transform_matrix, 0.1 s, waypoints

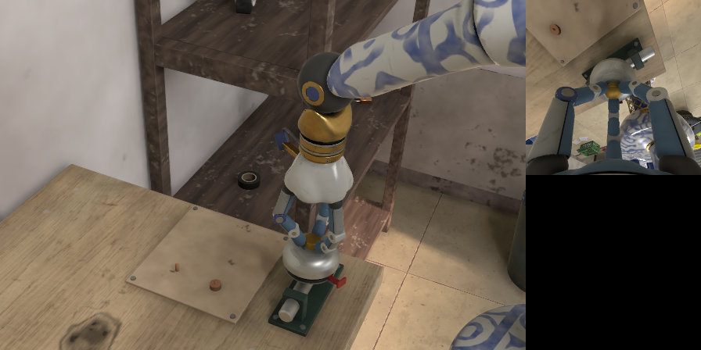R 442 116 117, 0 0 -100, -73 -69 0, 19, tips 0 -18 146, 16 8 146, -14 9 145. Camera 16 754 784, 51 -62 -59, -76 -65 3
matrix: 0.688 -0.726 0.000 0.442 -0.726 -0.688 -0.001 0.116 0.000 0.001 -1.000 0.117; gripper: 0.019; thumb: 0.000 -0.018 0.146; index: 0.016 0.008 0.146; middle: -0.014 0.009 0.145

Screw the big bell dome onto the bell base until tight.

matrix: 0.236 -0.972 0.000 0.442 -0.972 -0.236 0.000 0.116 0.000 0.000 -1.000 0.118; gripper: 0.005; thumb: 0.000 -0.002 0.138; index: -0.003 -0.002 0.134; middle: 0.004 -0.004 0.134
